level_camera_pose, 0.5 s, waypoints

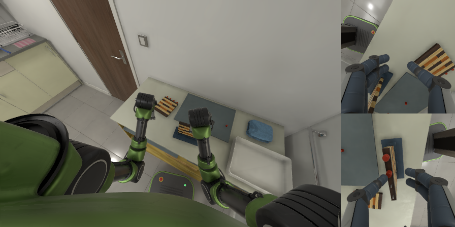R 138 611 301, 0 100 0, -35 0 -94, 35, tips 0 -30 148, 12 22 147, -12 22 146. L -122 644 413, 0 100 0, -5 0 100, 35, tips 0 27 145, 12 -25 146, -12 -25 147. Base. Camera 834, 0 84 54, 100 0 0
R535653325500600500465500406035t500500500i500500500m500500500 L470661353500600500495500600035t500500500i500500500m500500500 B500500500

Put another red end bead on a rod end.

R535652325500600499465499406028t500506497m500501500
